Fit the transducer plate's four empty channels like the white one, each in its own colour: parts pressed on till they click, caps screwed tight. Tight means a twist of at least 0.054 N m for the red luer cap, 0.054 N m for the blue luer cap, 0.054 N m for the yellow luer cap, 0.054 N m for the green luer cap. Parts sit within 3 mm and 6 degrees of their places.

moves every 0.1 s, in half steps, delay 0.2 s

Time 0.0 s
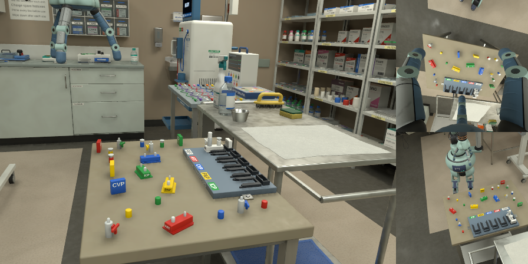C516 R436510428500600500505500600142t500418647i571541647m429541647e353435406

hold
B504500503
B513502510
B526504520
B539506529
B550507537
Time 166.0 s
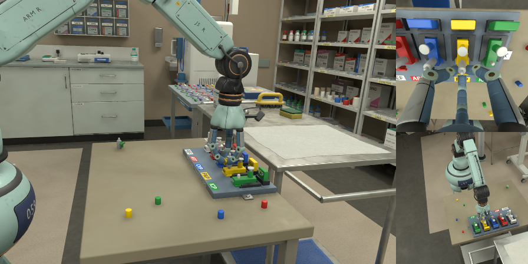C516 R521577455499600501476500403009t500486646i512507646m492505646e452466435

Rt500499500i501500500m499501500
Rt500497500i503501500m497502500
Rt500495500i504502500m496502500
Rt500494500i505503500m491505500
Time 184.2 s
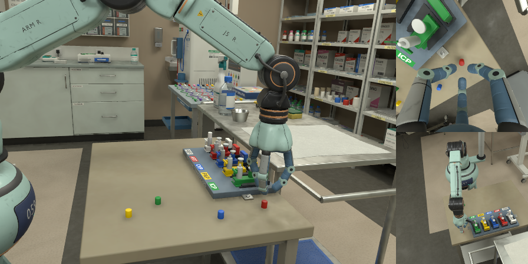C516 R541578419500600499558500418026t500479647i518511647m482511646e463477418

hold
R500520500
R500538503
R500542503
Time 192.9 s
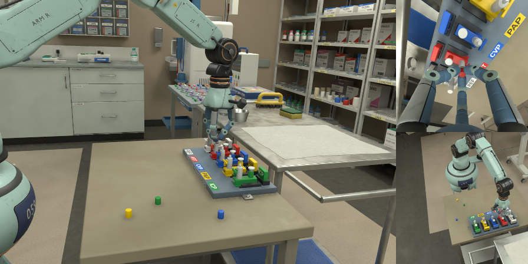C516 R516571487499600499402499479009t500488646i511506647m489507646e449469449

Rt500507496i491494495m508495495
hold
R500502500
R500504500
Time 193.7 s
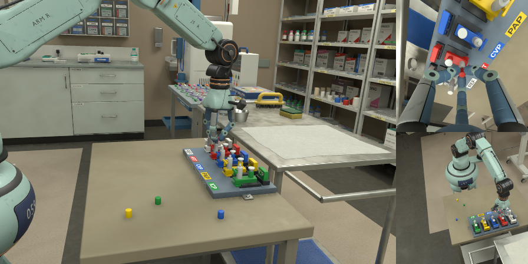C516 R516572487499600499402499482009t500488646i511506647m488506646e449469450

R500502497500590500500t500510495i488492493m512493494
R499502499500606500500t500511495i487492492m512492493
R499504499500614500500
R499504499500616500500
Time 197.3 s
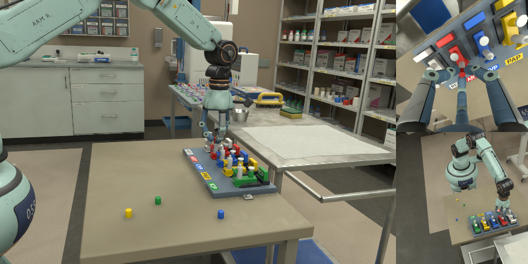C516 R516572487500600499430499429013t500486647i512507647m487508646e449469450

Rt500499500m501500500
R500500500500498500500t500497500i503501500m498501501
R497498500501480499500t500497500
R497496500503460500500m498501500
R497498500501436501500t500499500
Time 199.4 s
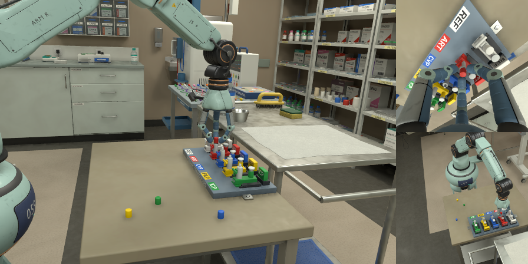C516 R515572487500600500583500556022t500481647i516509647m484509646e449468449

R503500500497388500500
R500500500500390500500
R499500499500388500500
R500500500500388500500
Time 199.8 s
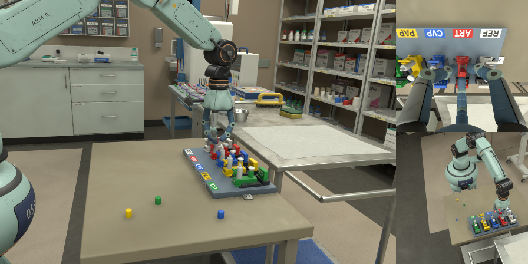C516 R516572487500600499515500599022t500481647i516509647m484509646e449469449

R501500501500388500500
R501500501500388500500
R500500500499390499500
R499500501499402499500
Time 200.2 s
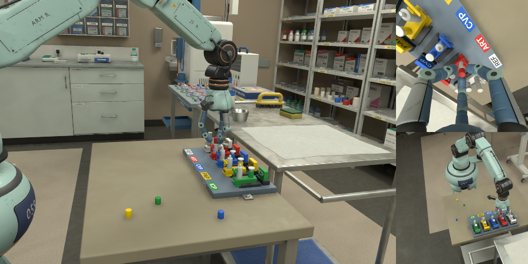C516 R516572487500600500437500578022t500481647i516509647m484509646e449469449

R499500501499418501500t500505500i495497499m504498500
R500500500500452500500
R500500500500482500500t500505500i495497500m504498500
Rt500505500i496497500m504498500
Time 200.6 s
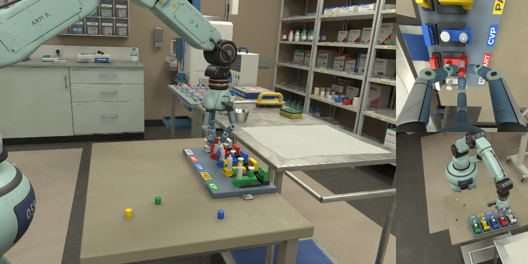C516 R516572487500600500401500516020t500482647i515509647m484509646e449469449

R500500500t500503500i498499500m504498500
Rt500503498i497498498m503498498
Rt500507496i490494494m509495494
Rt500512494i485491491m514492491
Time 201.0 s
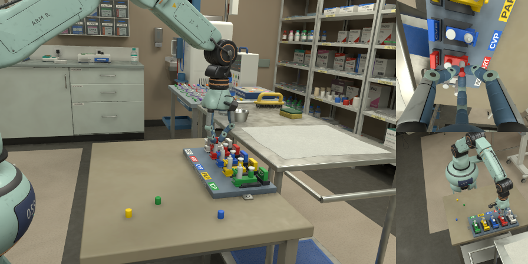C516 R516572487500600500400500508011t500487647i511507647m488507647e449469449

Rt500509495i488493493m511494493
Rm510494494
Ri489494494
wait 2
R500500500500520500500
R500500500500542500500
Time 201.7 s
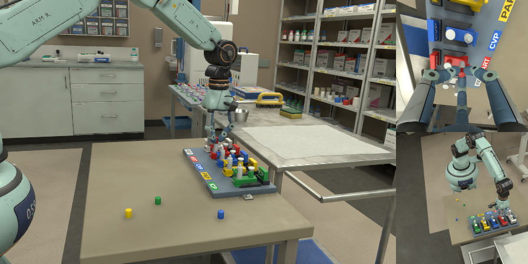C516 R516572487500600500400500509009t500488646i510506646m489507646e449469449

R500502500500564500500
R500502500500582500500
R500502500500596500500t500509496i489493493m511493494
R500502500499604501500t500510495i487492492m513492493
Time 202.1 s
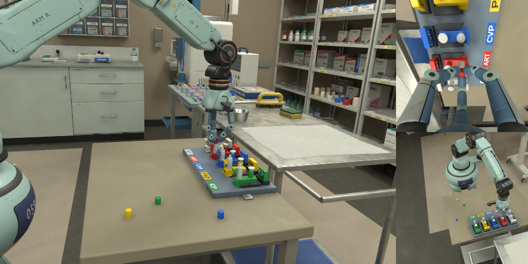C516 R516572487500600500407500536009t500488646i510506646m489507646e449469449

R500502500499606501500t500511494i485491490m514491491
R501502501500610500500t500512494m515491491
R501502501499608499500
R500502500499608501500
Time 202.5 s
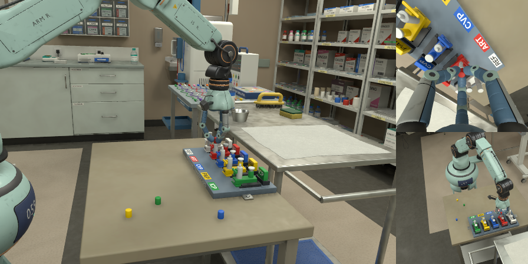C516 R516572487499600499457501590009t500488646i510506646m489507646e449469450

R499502501500608500500
R499502501500608500500
R499502501500610500500
R501502501500610500500
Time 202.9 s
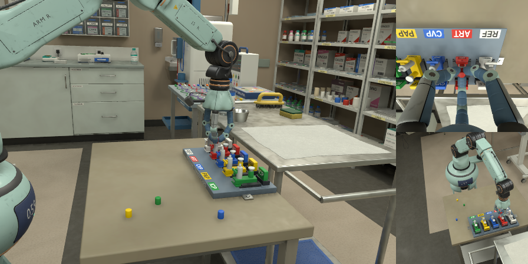C516 R516573487499600499535501594009t500488646i510506646m489507646e449470450

R501502501500610500500
R501502501500608500500
R501502501500608500500
R501502501500608500500
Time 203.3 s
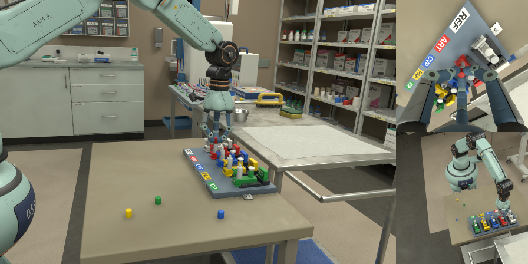C516 R516573488499600500592501539009t500488646i510506646m489507646e450470450

R501502501500610500500
R501502501500608500500
R501502501500608500500
R504502502500608500500i484493491m514490491
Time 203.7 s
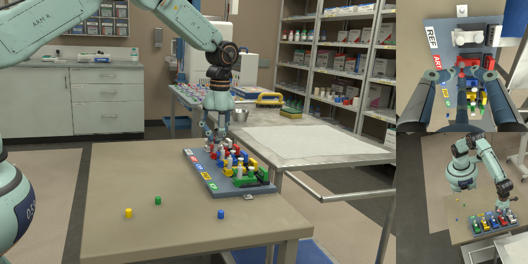C516 R516573488499600500592502461009t500488646i510505646m489507646e450470450

R504502502500610500500
R503502500500606500500i483496491m511486491
R501502499500596500500t500512494i483498492
R501500499500580500500i483500492m509482491
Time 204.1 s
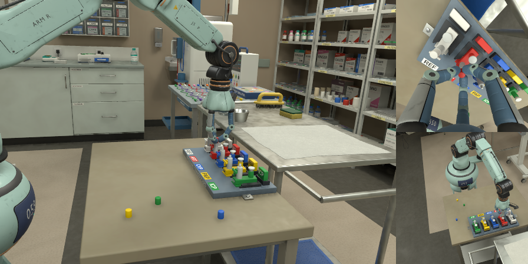C516 R516573488499600501535501406008t500488646i511502645m491510645e450470450

R500500500500546500500
R500500500500516500500i483503493m508480491
hold
Rt500512493i483505493m507479491
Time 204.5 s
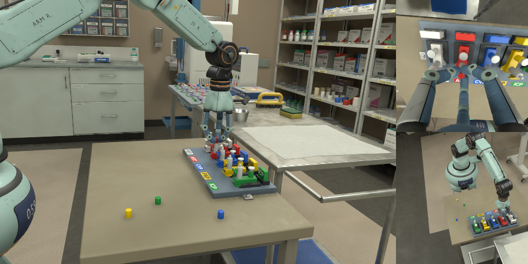C516 R516573488500600501480501402008t500488646i510500645m492511645e450470449

Rt500510495i489500495m508487493
Rt500503498i496501498m502495498
Rt500499500i501500500m499500500
Rt500497500i502502500m497501500
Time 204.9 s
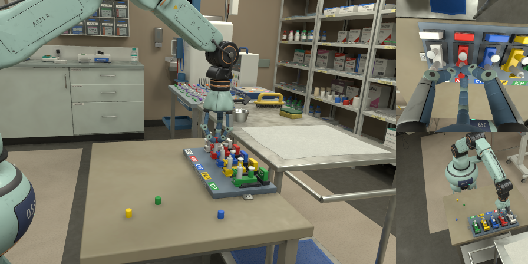C516 R516573488500600501479501402008t500488646i510500645m492511645e450470449

Rt500495500i504503500m495501500
Rt500493500i506508501m492500501
Rt500495500i505508501m492499501
Rm496498501
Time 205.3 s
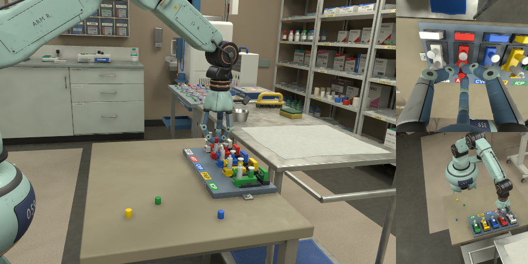C516 R516573488500600501479501402015t500484646i513502645m488513645e450470449

Ri501503501
Rt500500501
Rm500499500
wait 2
R500480500
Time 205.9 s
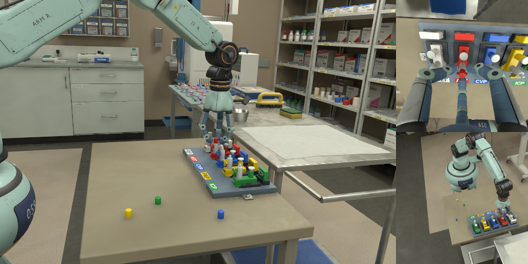C516 R516573488500600501479501402024t500480647i517509647m483510647e450470449

R500460494500498500500t500499500i501501500m499500500
R500450467500478500500
R499454432499454499500
R499472400499436499500
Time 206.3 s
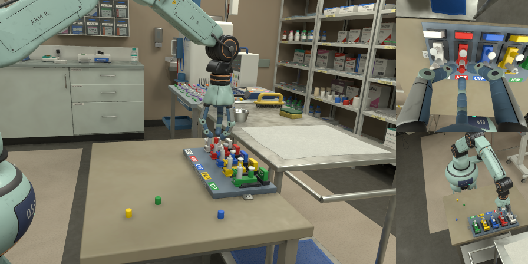C516 R516567487500600501481501402025t500480647i517510647m482510647e448468449

R499490383500426500500
R499498377499422501500
R498500378497420500500
R497500377499420499500
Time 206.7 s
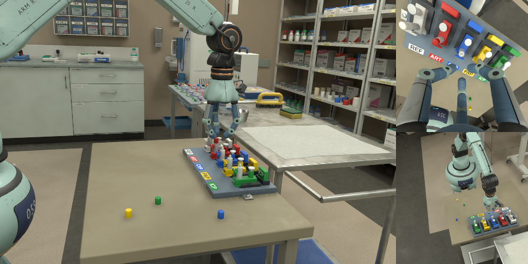C516 R516562464500600501530501405026t500479647i518510647m482510647e445459438

R498500375499420499500
R498500375497420500500
R499502377497420500500
R499510380497420500500
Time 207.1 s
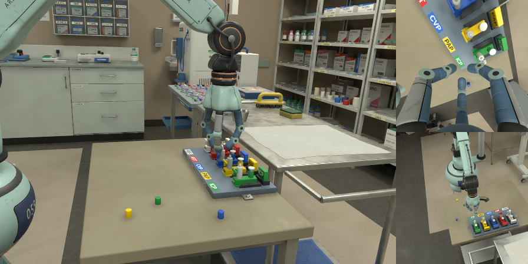C516 R515562438500600501578500437026t500479647i518510647m482510647e443454427

R499526385497422500500
R499552405499432499500
R498568436499448499500
R500564467497470500500
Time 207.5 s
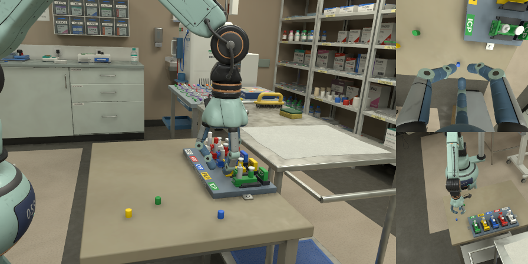C516 R515566412501600501600500490026t500479647i518510647m482510647e443453416

R500546492
R500524500
hold
hold
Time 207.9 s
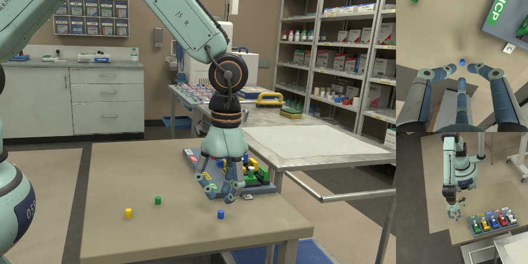C516 R515578406500600500600500509026t500479647i518510647m482510647e449458412

hold
hold
R501518501
R501536501
R501542501
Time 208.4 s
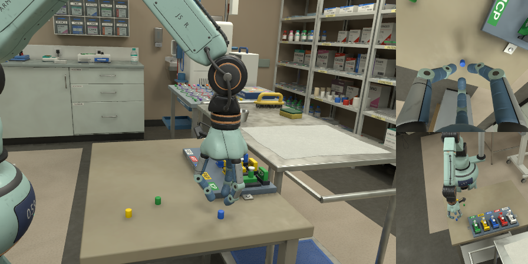C516 R515579406501600500600499509026t500479647i518510647m482510647e449459412

R500536500
R500524500
R500512500
R500504500
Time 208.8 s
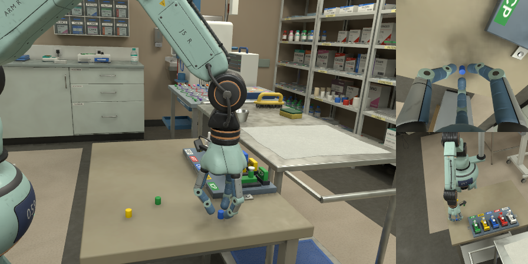C516 R515587406501600500600500509026t500479647i518510647m482510647e453463412

hold
Rt500506500i496498500m504498500
hold
Rt500506500i495498500m504498500
Rt500506500i495497500m505498500
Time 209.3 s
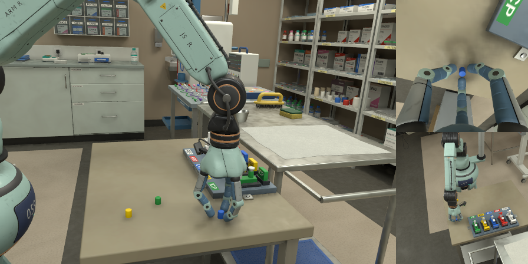C516 R515588406501600500600499509024t500480647i518510647m482510647e454464412

Rt500506500i495497500m504498500
Rt500506500i495497500m505497500
Rt500503498i497498498m503498498
Rt500506496i492495495m508495495
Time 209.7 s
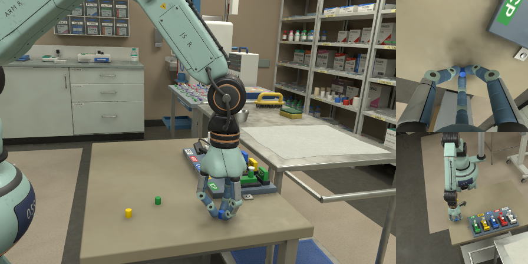C516 R515588406501600500600499509012t500488647i512507647m487508647e454464412

Rt500510493i487492491m513492491
Rt500511494i486492491m514492492
hold
hold
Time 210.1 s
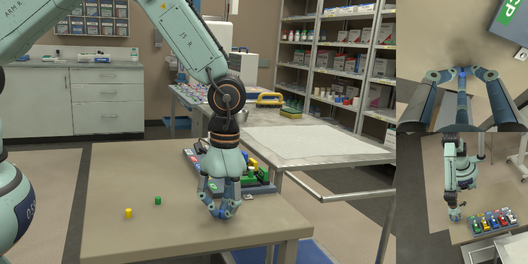C516 R515588406501600500600499509009t500489646i511506647m488507646e454464412

R501482501
R501460504500496500500
R501444513500476500500
R501438524500452500500
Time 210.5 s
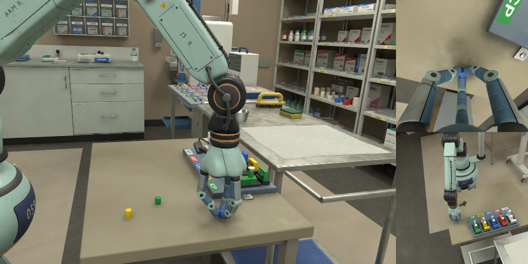C516 R515587406501600500600499509009t500490646i511506646m488507646e453463412

R503442538500432500500
R504452548499418501500
R504462554499412501500
R505470558500412500500
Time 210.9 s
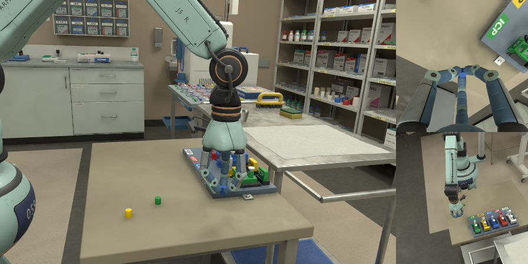C516 R515574411501600500592499539009t500490646i511506646m488507646e448457415

R504480562500414500500
R504488565499414501500
R507494565499414501500
R505500567501414501500
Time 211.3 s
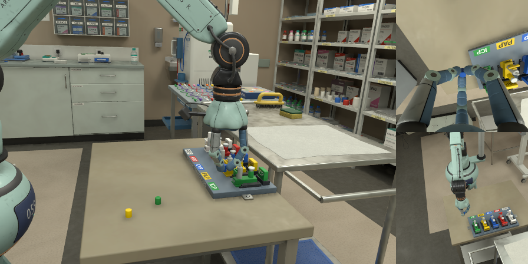C516 R516568424501600500549500587009t500490646i511506646m488507646e445455420

R504500565501414501500
R505500567500412500500
R505500567500412500500
R505502567501414501500
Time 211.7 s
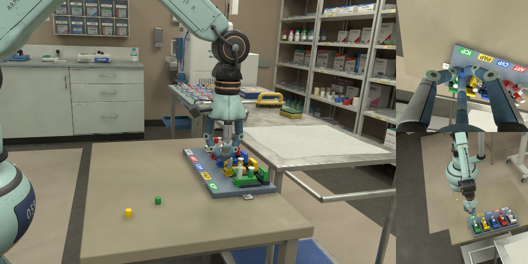C516 R517567438500600500486500599009t500490646i511506646m488507646e446456426

R505502567501412501500
R504502565500412500500
R505498567501414499500
R505500567503414500500
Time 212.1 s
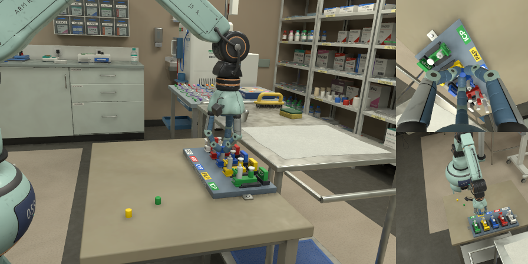C516 R519567452499600500429500570009t500490646i511506646m488507646e448459433

R504500562501420501500
R504502554500430500500
R503510535500450500500
R501516516501474499500
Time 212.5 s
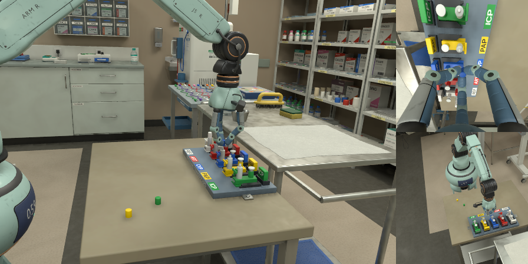C516 R520567467499600500401499514009t500490646i511506646m488507646e449463439

R500514506501490499500
Rt500510495i486494492m514493492
R500500500500500500500
hold
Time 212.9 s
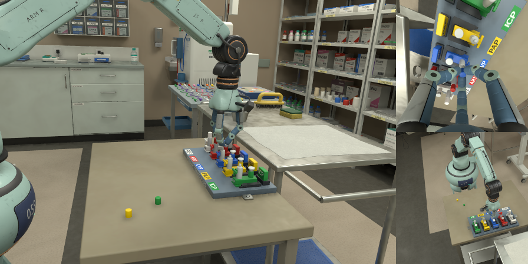C516 R520569472499600500401499489009t500490646i511506646m488507646e450466442

hold
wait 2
R500502500
R500504500500500497500
R500506500
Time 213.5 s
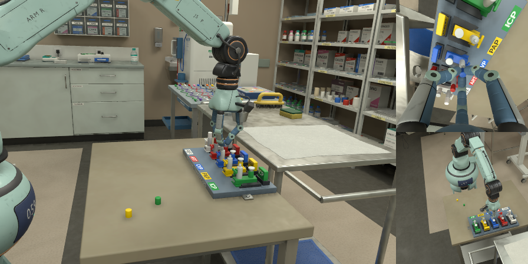C516 R520569472499600500401499489009t500490646i511507646m488507646e450466442

R499506501
R499508501
hold
R500502500
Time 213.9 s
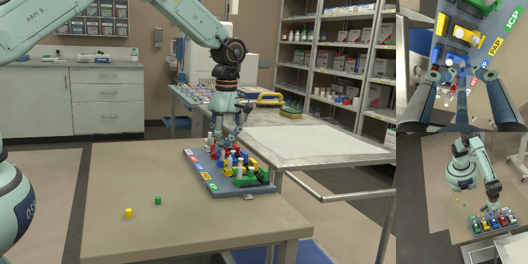C516 R520571472501600500401501489009t500490646i511507646m488507646e450466442

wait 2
R500504500
R501506499500502500500
R501504499500520500500
R501502499500542500500
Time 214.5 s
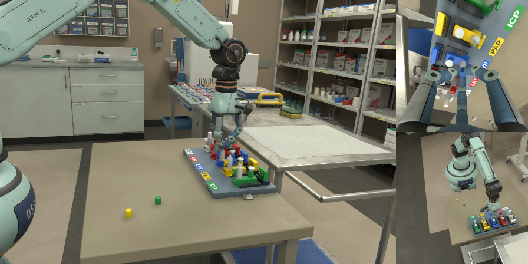C516 R520571472501600500401501489009t500490646i511507646m488507646e450466442

R501502499501568501500
R501502499501590501500
R499504499500606500500
R499504499500612500500
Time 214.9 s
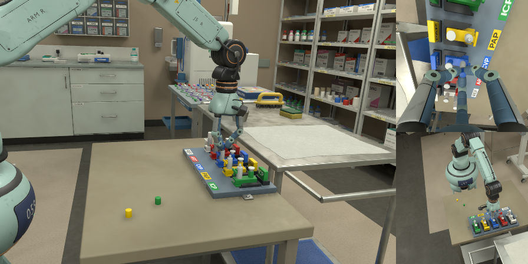C516 R520572472500600500402500519009t500490646i511507646m489507646e450466442

R497502500500616500500
R497502500501618501500
R499502501501618501500
R499502501500618500500
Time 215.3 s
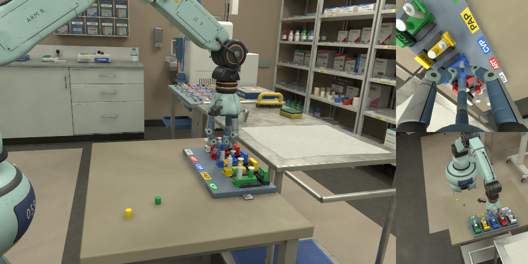C516 R520572471500600500447500585009t500490646i511507646m489507646e450466442

R499504501500618500500
R499502501501618501500
R500502503501618501500
R500504503500618500500
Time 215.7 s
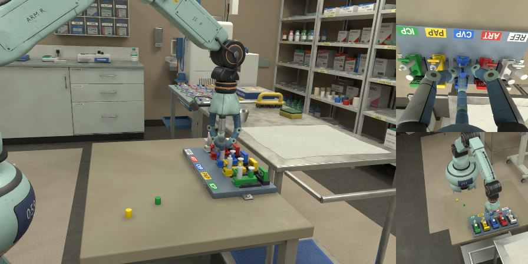C516 R519572471500600500531500595009t500490646i511507646m489507646e450466442

R500502503500618500500
R501502504501618501500
R501504504501618501500
R501504504500618500500
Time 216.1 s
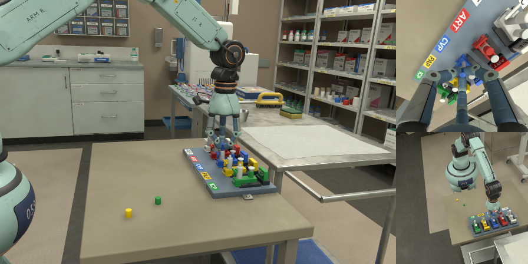C516 R519572472500600500593500536009t500490646i511507646m489507646e450466442

R503502503500618500500
R503502503500618500500
R503504503500618500500
R501504501500618500500
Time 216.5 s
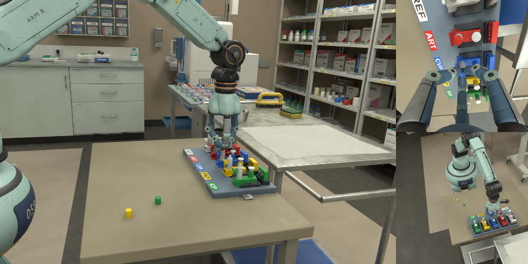C516 R519572472500600500587500451009t500490646i511507646m489507646e450466442

R503504500503616500500
R503504500503618500500
R503502500500618500500
R503504500500616500500
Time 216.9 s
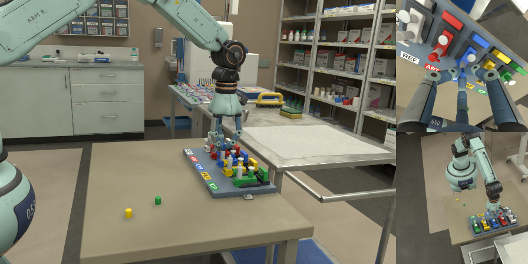C516 R520572472500600501519501402009t500490646i511507646m489507646e451467442

R503504500500604500500
R501502499500586500500
R501502499500550500500
R500502500500518500500
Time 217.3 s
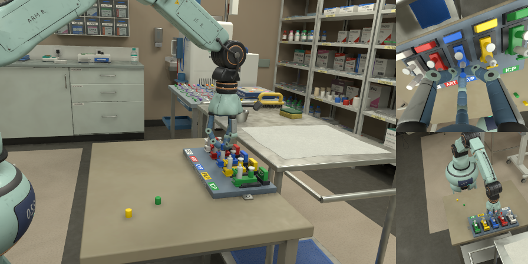C516 R520572472501600500439501420009t500490646i511507646m489507646e451467442

Rt500509496m515493492
hold
Rt500507497i489495494m511495494
Rt500502499i496498498m504498498
